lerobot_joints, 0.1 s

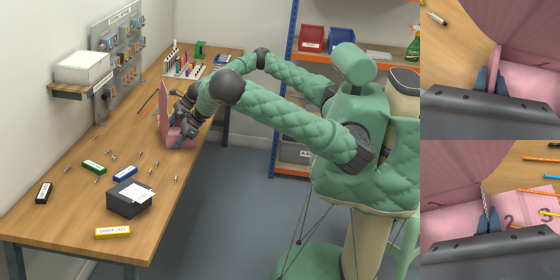R joints 98 53 -102 113 -117 55 -129, 835 -204 19, 59 21 -78, 33 -94 0, 2. L joints 121 16 -127 112 72 -68 119, 766 -8 20, 56 19 -81, 34 -94 1, 15. Torso joints 457. Base. Camera 460 1754 990, 8 -88 -46, -99 -12 6
{"right_j1.pos": 97.8, "right_j2.pos": 53.0, "right_j3.pos": -102.1, "right_j4.pos": 112.7, "right_j5.pos": -117.5, "right_j6.pos": 54.6, "right_j7.pos": -129.2, "right_grip.pos": 2, "left_j1.pos": 120.6, "left_j2.pos": 16.1, "left_j3.pos": -126.6, "left_j4.pos": 112.1, "left_j5.pos": 72.0, "left_j6.pos": -67.9, "left_j7.pos": 118.8, "left_grip.pos": 14, "t1.pos": 456.6, "forward.pos": 0.0, "left.pos": 0.0, "turn_left.pos": 0.0}

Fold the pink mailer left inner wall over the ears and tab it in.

{"right_j1.pos": 97.2, "right_j2.pos": 53.2, "right_j3.pos": -102.1, "right_j4.pos": 113.2, "right_j5.pos": -119.8, "right_j6.pos": 53.9, "right_j7.pos": -127.7, "right_grip.pos": 0, "left_j1.pos": 120.6, "left_j2.pos": 14.9, "left_j3.pos": -128.0, "left_j4.pos": 112.6, "left_j5.pos": 68.0, "left_j6.pos": -69.4, "left_j7.pos": 121.7, "left_grip.pos": 17, "t1.pos": 454.4, "forward.pos": 0.0, "left.pos": 0.0, "turn_left.pos": 0.0}
